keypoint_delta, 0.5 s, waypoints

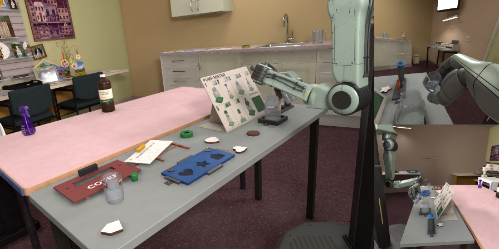R 440 307 1316, 23 77 59, 92 -37 13, 46, tips 20 21 149, 27 85 150, 5 86 150, -16 81 145. Base. Camera 458, -3 31 95, 100 9 0

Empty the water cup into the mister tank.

R492498507523500490493507490t501517497i500491498m500494499r500498499 B500500500
